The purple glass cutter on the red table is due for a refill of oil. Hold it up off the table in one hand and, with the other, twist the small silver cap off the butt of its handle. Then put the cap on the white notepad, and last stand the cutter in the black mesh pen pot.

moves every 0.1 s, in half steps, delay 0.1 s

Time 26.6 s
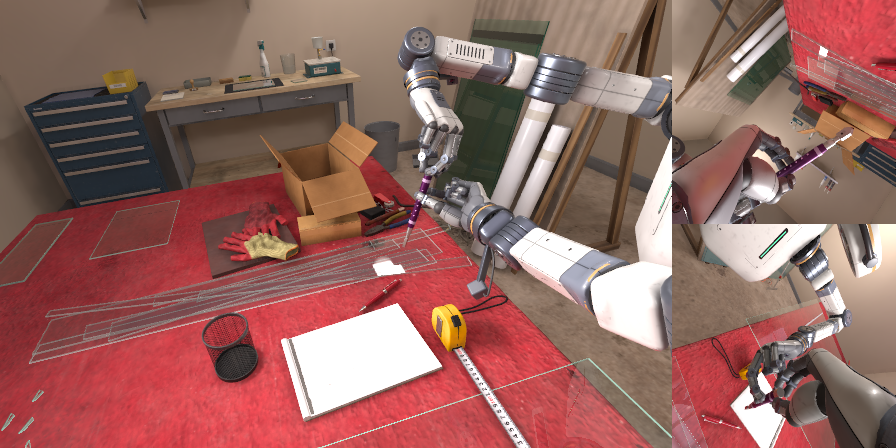C532 R536572407471594484554502416010t515534624i524562625m506557624r490543556l478542551e596541426 L535586403425488564442468426010t515466624i524441625m507441625r489458556l478458551e567558293

Ri500501500m500505501r500498507l501497504
Rr500499504l501498504
R496500501499506498500r500500503l500500503e506504540
R498500501497514497500r500500502l500500503e513508580 Le502502499
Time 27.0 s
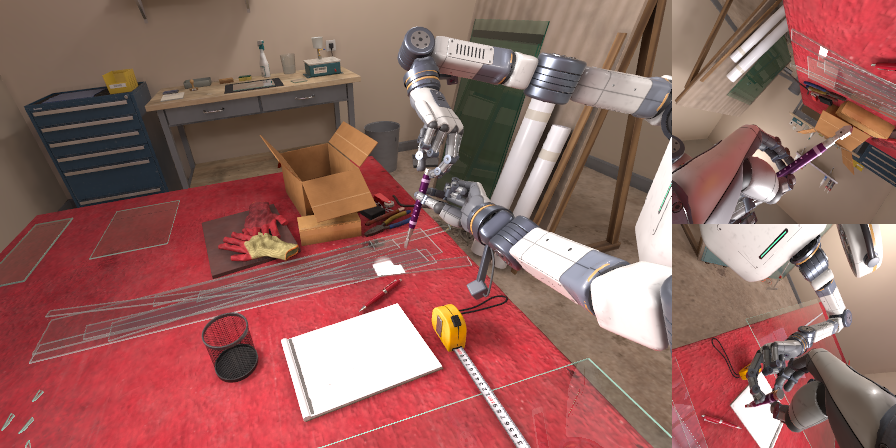C532 R536572407471594484554502416022t515529624i524566625m506565625r490541562l479540556e596541426 L535586403425488564442468425010t515466624i524441625m507441625r489458556l478458551e567558293

R501498502494518500500r500500502
R504502499493518498500
R501500498493518496500r500499501l500500501
R500500500494518495500r500499501
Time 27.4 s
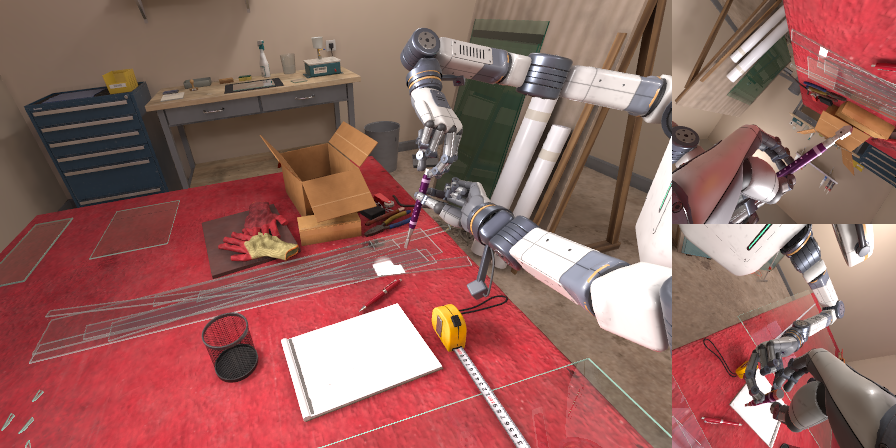C532 R536572407470594484544499410022t515528624i524565625m506565625r490541565l479539559e599543442 L535586403425488564442468426010t515466624i524441625m507441625r489458556l478458551e567558293

R500500500495518497500e515500531
R502500499493518498500
R502500499493518498500r500500501
R500500500493516498500
